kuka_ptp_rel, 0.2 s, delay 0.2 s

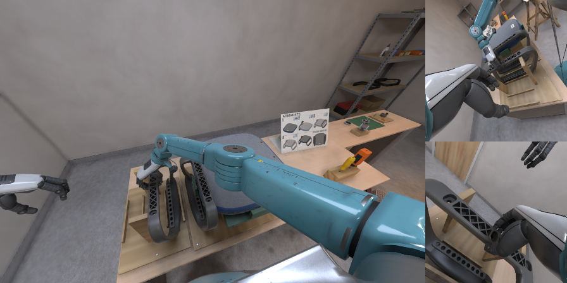R joints 69 -14 -81 25 102 -57 -64, 495 119 248, -2 0 -100, -2 100 0, 34, tips 15 22 124, 21 70 125, 4 71 125. L joints 69 76 -71 94 115 -65 -57, 425 372 386, 0 0 -100, -39 92 0, 50, tips 15 -14 124, 21 -79 125, 4 -79 125. Torso joints 494. Base. Head -17 41. Camera 102 -25 787, 72 -22 -66, -30 -95 0

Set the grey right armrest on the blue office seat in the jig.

R: PTP_REL {A1 2.68, A2 3.29, A3 0.04, A4 8.07, A5 -1.40, A6 -1.37, A7 6.55}
R: GRIP(19.0)
R: SET_thumb({thumb_x -0.1, thumb_y -2.5, thumb_z 1.2})
R: SET_index({index_x -0.4, index_y 2.2, index_z 1.1})
R: SET_middle({middle_x -0.3, middle_y 1.1, middle_z 0.0})
L: PTP_REL {A1 -0.05, A2 0.09, A3 0.00, A4 0.02, A5 0.07, A6 0.03, A7 -0.10}
L: GRIP(50.0)
